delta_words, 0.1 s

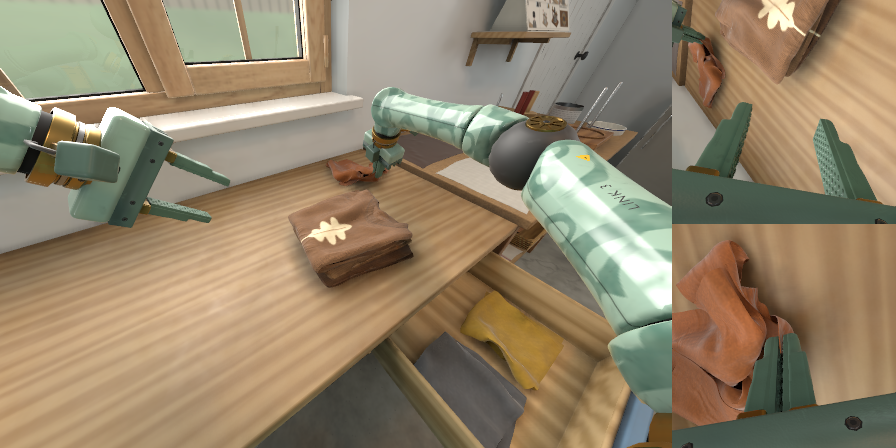R 125 318 618, 1 93 36, 55 29 -78, 2. L -181 178 270, 51 70 50, -50 72 -49, 50. Base. Head -23 40. Camera 1139, 0 64 76, 100 0 0

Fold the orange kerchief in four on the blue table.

R up 12 near 2 tipaway 1 tipleft 1 close 2 L right 0 B500500500
